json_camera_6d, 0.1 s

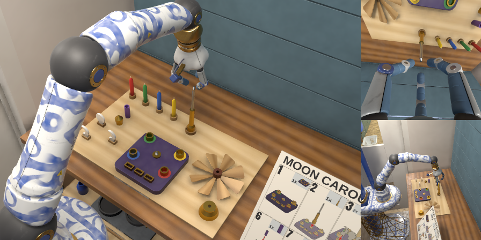R 40 -114 1071, 11 52 85, -53 -69 49, 31, tips 0 -24 147, 20 11 147, -20 12 147. Camera 921, 3 -69 -72
{"arm": {"position": [0.040, -0.114, 1.071], "rotation": [-0.838, 0.506, -0.203, -0.534, -0.687, 0.494], "gripper": 0.031, "thumb": [0.000, -0.024, 0.147], "index": [0.020, 0.011, 0.147], "middle": [-0.020, 0.012, 0.147]}}

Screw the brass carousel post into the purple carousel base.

{"arm": {"position": [0.041, -0.114, 1.075], "rotation": [-0.817, 0.530, -0.226, -0.565, -0.658, 0.499], "gripper": 0.031, "thumb": [0.000, -0.024, 0.146], "index": [0.021, 0.011, 0.147], "middle": [-0.021, 0.012, 0.147]}}
